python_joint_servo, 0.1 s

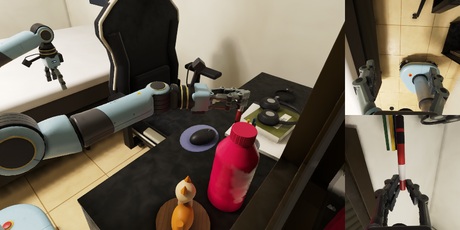R joints 32 16 61 -74 -35 -93, 704 -540 247, 73 -68 1, 68 73 1, 14. L joints 25 0 84 0 -106 0, 501 241 57, 0 0 -100, 0 -100 0, 104. Torso joints 452. Camera 205 -730 536, 61 54 -59, 68 -73 3
right.servo_j([0.564, 0.277, 1.067, -1.289, -0.617, -1.621])
right.gripper.move(0.014)
left.servo_j([0.428, 0.000, 1.463, -0.001, -1.856, -0.001])
left.gripper.move(0.104)
torso.move(0.452)

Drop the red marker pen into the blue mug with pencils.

right.servo_j([0.586, 0.279, 1.027, -1.311, -0.606, -1.594])
right.gripper.move(0.000)
left.servo_j([0.429, -0.001, 1.461, -0.001, -1.855, -0.001])
